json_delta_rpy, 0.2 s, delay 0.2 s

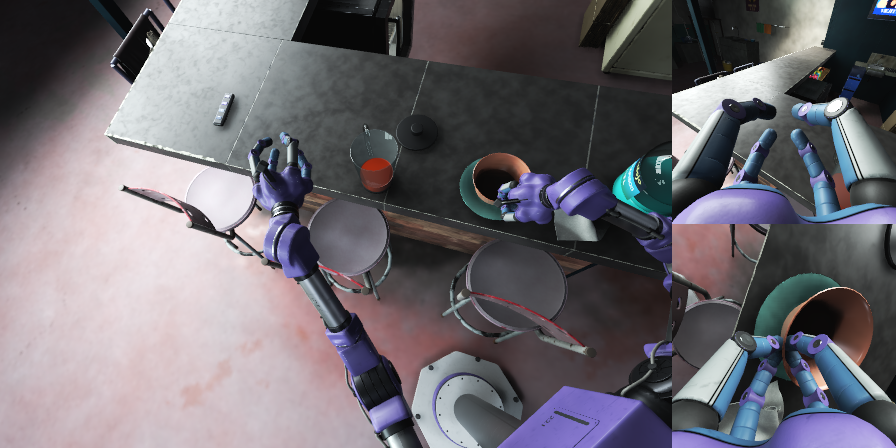R 524 -417 67, 38 -2 -92, 22 -97 11, 3, tips 0 -12 177, 10 0 178, 1 10 176, -10 -2 177. L 944 8 348, 87 -47 -17, -19 -62 76, 38, tips 0 29 179, 28 0 178, 0 -29 179, -29 0 179. Camera 414 100 1096, 35 -9 -93, -61 -78 -15

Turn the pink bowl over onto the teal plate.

{"right": {"position": {"x": -0.3, "y": 0.3, "z": -3.3}, "grip": 0.00}, "left": {"position": {"x": 0.0, "y": -0.1, "z": 0.0}, "grip": 0.19}}
